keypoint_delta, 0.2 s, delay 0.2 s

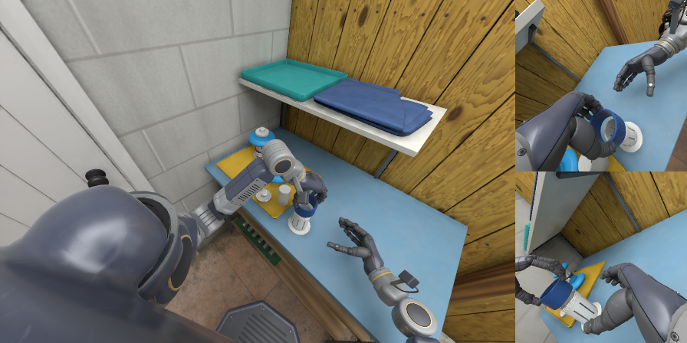R 262 545 246, -76 22 61, 62 0 78, 88, tips 15 -4 125, 21 98 126, 4 99 126, -13 99 122, -28 97 106. L 163 478 321, 1 100 0, -97 1 -23, 64, tips 16 -8 124, 21 -87 125, 4 -88 125, -12 -82 122, -28 -84 109. Base. Camera 647, 0 72 69, 100 0 0

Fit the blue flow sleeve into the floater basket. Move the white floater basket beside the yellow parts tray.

R500500500497500496503500503t500500500i500500500m500501500r500500500l500501500 L501531501513501504485501497t501469495i499519499m501511499r501503499l500499500 B500500500
